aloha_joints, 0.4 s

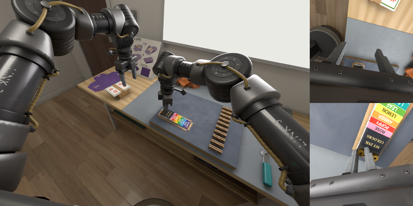R joints 100 -15 -119 47 -72 28 54, 609 23 859, 0 0 -100, -98 -18 0, 16. L joints 117 11 -129 58 -76 40 18, 654 232 999, 0 0 -100, 91 -42 0, 71. Torso joints 651. Base. Camera 132 13 1351, 71 11 -69, 15 -99 0
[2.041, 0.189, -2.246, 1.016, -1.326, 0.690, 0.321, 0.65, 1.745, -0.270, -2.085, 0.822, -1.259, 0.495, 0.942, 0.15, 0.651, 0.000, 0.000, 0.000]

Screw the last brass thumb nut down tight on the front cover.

[2.041, 0.188, -2.247, 1.014, -1.327, 0.691, 0.320, 0.65, 1.727, -0.262, -2.032, 0.804, -1.301, 0.451, 1.838, 0.07, 0.651, 0.000, 0.000, 0.000]
